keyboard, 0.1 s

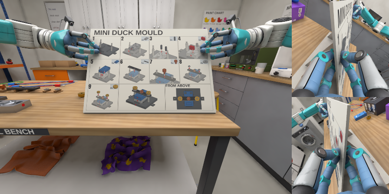R 200 -25 415, -97 21 12, 23 94 26, 1, tips 0 -7 121, 7 0 122, 0 7 122, -9 0 123. L -173 -22 414, 97 20 11, 23 -94 -25, 0, tips 0 7 121, 7 0 123, 0 -7 123, -9 0 123. Base. Head 0 20. Camera 171, 0 34 94, 100 0 0

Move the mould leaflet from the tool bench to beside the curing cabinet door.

R> r10 s3 x1 L> r11 s3 x1
